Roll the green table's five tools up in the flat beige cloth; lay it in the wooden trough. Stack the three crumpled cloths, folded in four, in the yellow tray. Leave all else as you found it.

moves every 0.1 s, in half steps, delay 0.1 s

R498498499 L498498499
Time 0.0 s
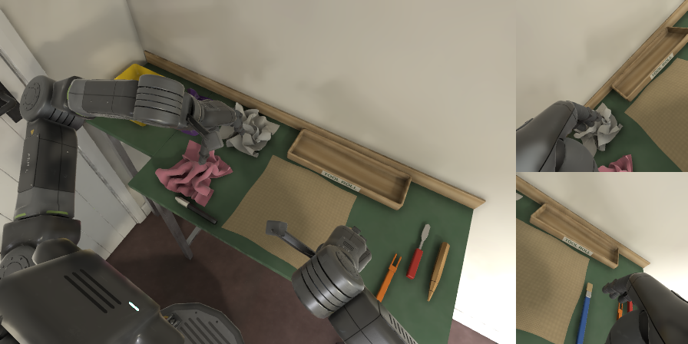C558 R539651299500600499568500574096t515488623i521606624m504606625r487607622l472604602e570619219 L483637357500600500433500426096t515512623i521394624m504394625r487393622l472396602e398618366

B501495506
B504484520
B508469539
B511457553
B513452558
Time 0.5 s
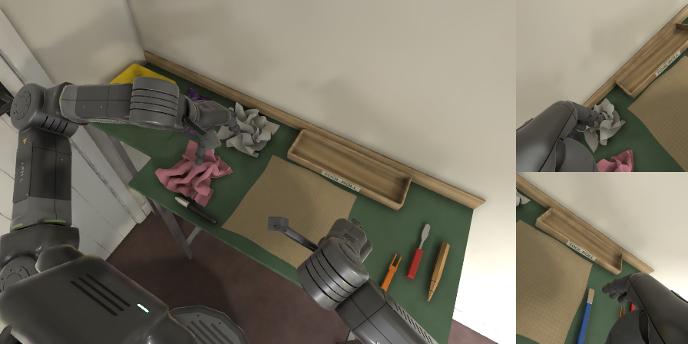C558 R542651303500600499560501580096t515488623i521606624m504606625r487607622l472604602e582620226 L480637356500600499440500420096t515512623i521394624m504394625r487393622l472396602e396618356

L504496495 B512454555
B510464544
B505479526
hold
hold
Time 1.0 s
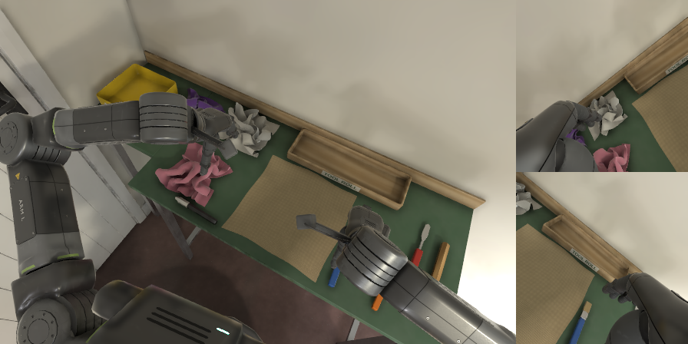C558 R549651309499600499549501587096t515488623i521606624m504606625r487607622l472604602e596619239 L481636353499600500451499413096t515512623i521394624m504394625r487393622l472396602e395618342

hold
hold
hold
hold
hold
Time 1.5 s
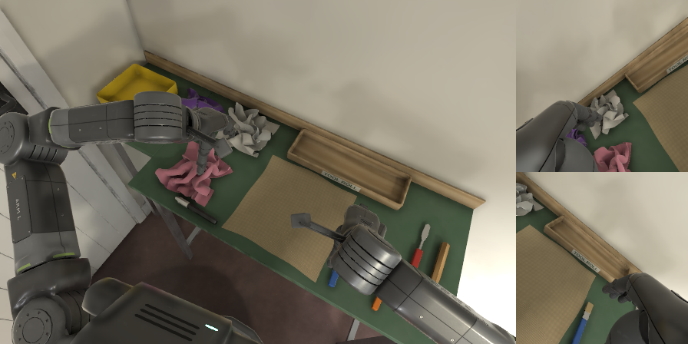C558 R548651308500600499549501587096t515488623i521606624m504606625r487607622l472604602e596620238 L480636353500600500451500413096t515512623i521394624m504394625r487393622l472396602e395618342

hold
hold
hold
R497502498499500504500
R492508494496500509500
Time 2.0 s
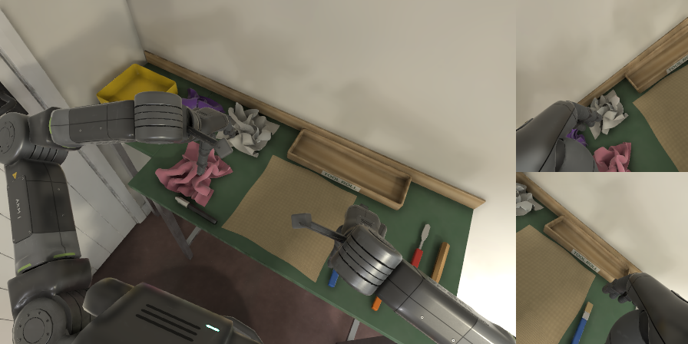C558 R547651308499600499549501587096t515488623i521606624m504606625r487607622l472604602e596620238 L480636353500600500451500413096t515512623i521394624m504394625r487393622l472396602e395618342

R487512490493502515500
R481516488493502520500e503504492
R475520486491504526500e504506491
R471520483487504530500e506508489
R464520478485506536500e506512489
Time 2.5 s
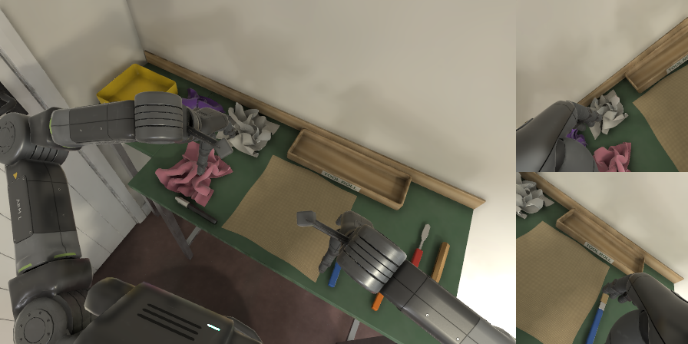C558 R542656305481598491549517585096t515488623i521606624m504606625r487607622l472604602e597622237 L480636353500600500451500413096t515512623i521394624m504394625r487393622l472396602e395618342

R458520476483508542500e507516488
R455518473482510547500e507518485
R452510474478514551500e508518483
R448504473475516556500e508520483
R445494473474520561500e509526482
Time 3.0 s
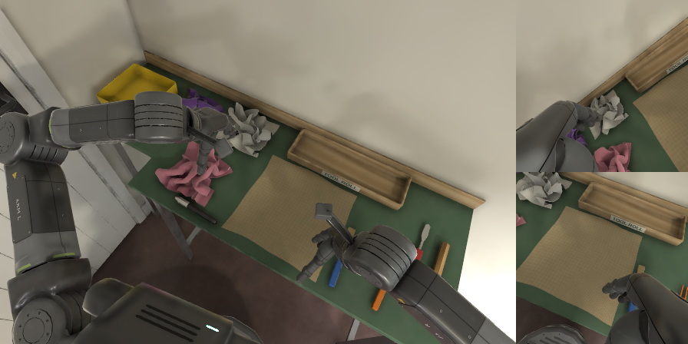C558 R529659299442578479543552574096t515488623i521606624m504606625r487607622l472604602e599626233 L480637353500600500451500413096t515512623i521394624m504394625r487393622l472396602e395618342

R445484476470524565500e509522474
R447472480467528570500e507524478
R454460488463532572500e507520475
R464450495459536574500e507526475
R472436507456538577500e506524472
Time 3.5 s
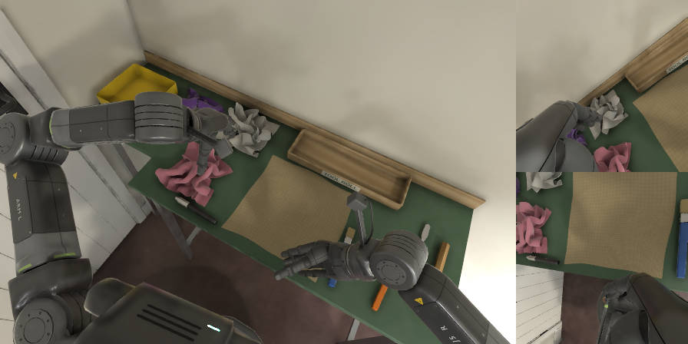C558 R515649295404524484515589544096t515488623i521606624m504606625r487607622l472604602e601631227 L480636353500600500451500413096t515512623i521394624m504394625r487393622l472396602e395618342

R480422523455540582500e505524476
R488404541457542586500e503522487
R502394560456546590500e501526496
R523392575455548592500e500526500
R546400585450548592500e500522500
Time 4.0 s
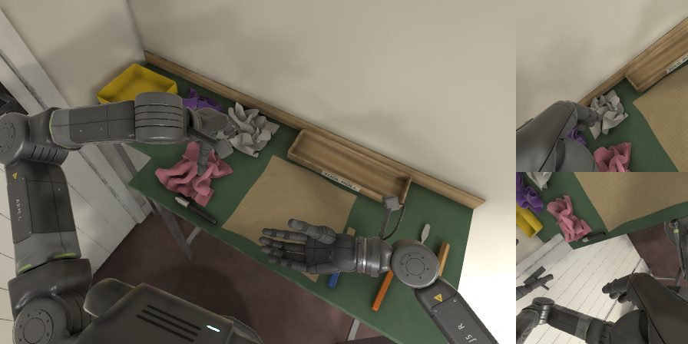C558 R514623309416453526455588512096t515488623i521606624m504606625r487607622l472604602e602637224 L480636353500600500451500413096t515512623i521394624m504394625r487393622l472396602e395618342

R569420591444548593500e500522500
R590444594438548594500e500522500
R605476593434546593500e500524500
R613508586428544591500
R613540576425542588500
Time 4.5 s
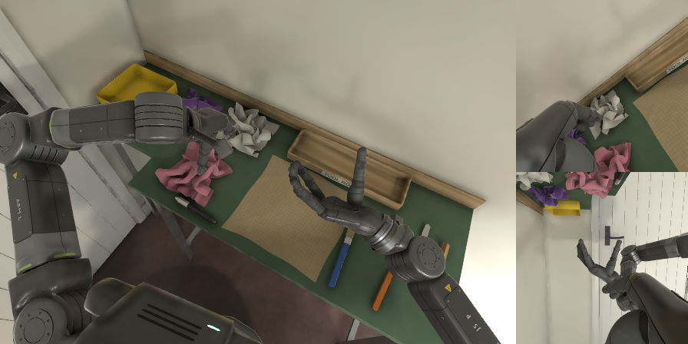C558 R539612335485444581406533506096t515488623i521606624m504606625r487607622l472604602e602642224 L480636353500600500451500413096t515512623i521394624m504394625r487393622l472396602e395618342

R607568564423538587500
R595594550422536586500
R578612532420532582500e497524500
R561626512419530579500
R537632491420524575500e497524498
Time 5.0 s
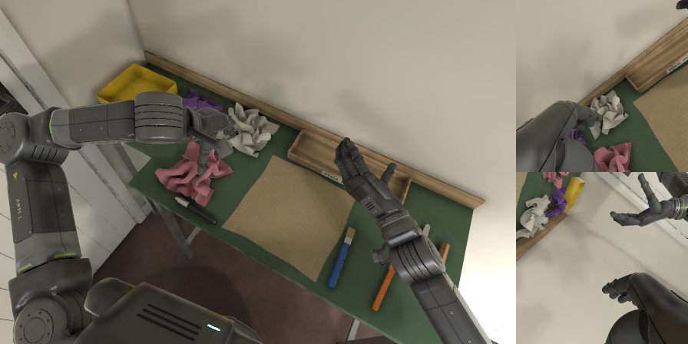C558 R564640347530518593409475534096t515488623i521606624m504606625r487607622l472604602e601648223 L480636353500600500451500413096t515512623i521394624m504394625r487393622l472396602e395618342

R523624477422522566500e497518500
R511606469424518553500e498508506
R504574462433512535500e499498514
R500548460441506521500e499490517
R496528456446498511500e500486520
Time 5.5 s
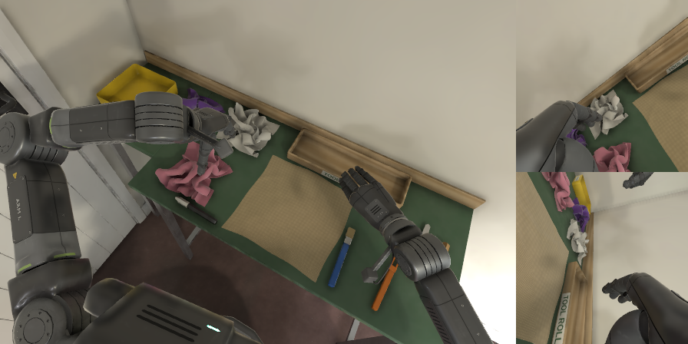C558 R567667338522579558428473564096t515488623i521606624m504606625r487607622l472604602e601650224 L480637353500600500451500413096t515512623i521394624m504394625r487393622l472396602e395618342

R491516453450492510500e499484522
R486508449454488510500
R483500449459486511500
R482494448463482509500
R480490450467482510500
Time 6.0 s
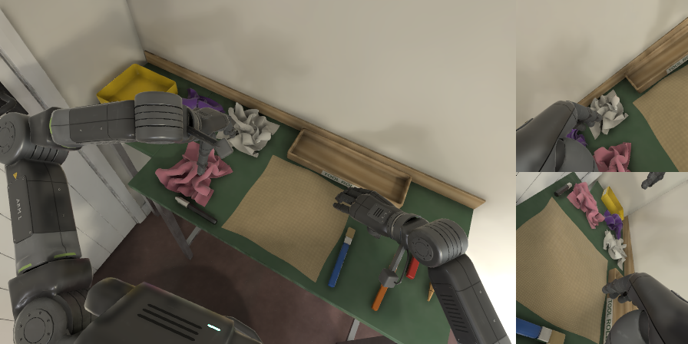C558 R564670325510596525423492563096t515488623i521606624m504606625r487607622l472604602e601646229 L480636353500600500451500413096t515512623i521394624m504394625r487393622l472396602e395618342

R484488452471482508500
R484486455475484506500
R486484462478484506500
R487484467482486507500
R491486473486488505500
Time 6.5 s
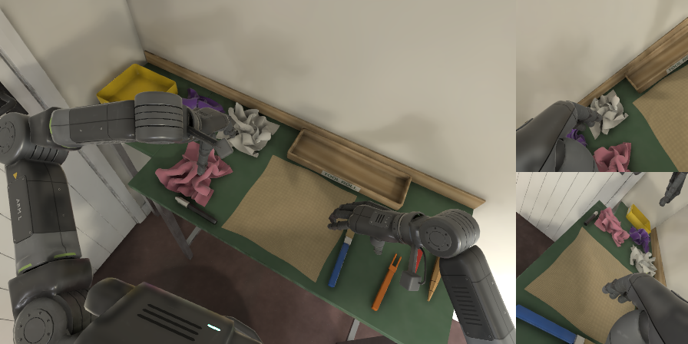C558 R560667314502600505415499552096t515488623i521606624m504606625r487607622l472604602e600644231 L480636353500600500451500413096t515512623i521394624m504394625r487393622l472396602e395618342

R494488478490490503500
R497490485493494502500
R497494490496496502500
hold
hold
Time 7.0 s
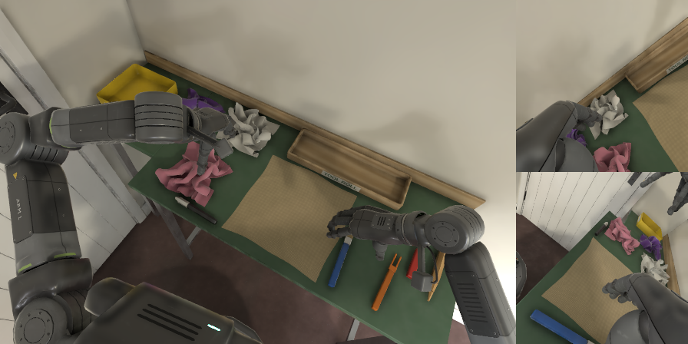C558 R559665310500600500412500547096t515488623i521606624m504606625r487607622l472604602e600643232 L480636353500600500451500413096t515512623i521394624m504394625r487393622l472396602e395618342

hold
hold
hold
R497496498
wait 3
R500502497t500504501i500497501m500496500r500496500l500497502
R500506497t500509501i500491501m500490500r500491500l500493504
R500510497t500511501i500489501m500488500r500488500l500491505
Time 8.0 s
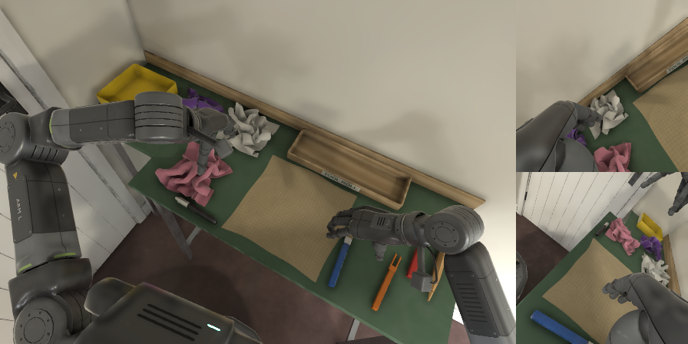C558 R559665310500600500412500547096t515490624i521604625m504604625r488604622l472603603e600643232 L480636353500600500451500413096t515512623i521394624m504394625r487393622l472396602e395618342

R498514499t500512500i500488500m500488500r500488500l501491504
R498516499t500512500i500489500m500488500r500488500l501490504
R498518499t500512500i500489500m500488500r500488500l501491502
R500516497t500514500i500488500m500488500r500488500l500489501
R500516497t500513500i500489500m500488500r500488500l500488500
